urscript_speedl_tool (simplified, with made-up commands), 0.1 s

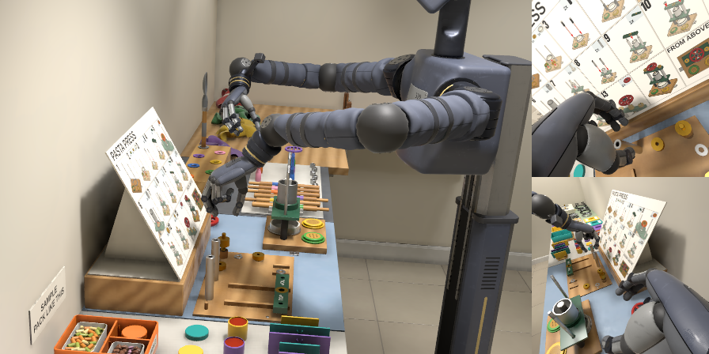R -23 464 1851, 49 73 -47, -70 0 -72, 62, tips 14 8 124, 24 85 125, 6 85 125, -10 40 66, -22 39 60. L -60 559 1454, 0 100 -1, 100 0 7, 31, tips 15 -23 125, 24 -70 126, 6 -70 126, -10 -40 66, -22 -39 60. Base. Camera 1521, 2 31 95, 100 -6 0

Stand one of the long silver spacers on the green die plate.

right: speedl(in_tool([0.000, 0.000, 0.000, 0.00, 0.00, 0.00]), a=5)
right: rq_move(90)
right: set_thumb([0.000, 0.000, 0.000])
right: set_index([0.000, 0.000, 0.000])
right: set_middle([0.000, 0.000, 0.000])
right: set_ring([0.000, 0.000, 0.000])
right: set_little([0.000, 0.000, 0.000])
left: speedl(in_tool([-0.123, -0.043, 0.063, -0.04, 0.04, 0.00]), a=5)
left: rq_move(170)
left: set_thumb([0.000, 0.000, 0.000])
left: set_index([0.000, 0.000, 0.000])
left: set_middle([0.000, 0.000, 0.000])
left: set_ring([0.000, 0.000, 0.000])
left: set_little([0.000, 0.000, 0.000])
set_base([0.000, 0.000, 0.00])
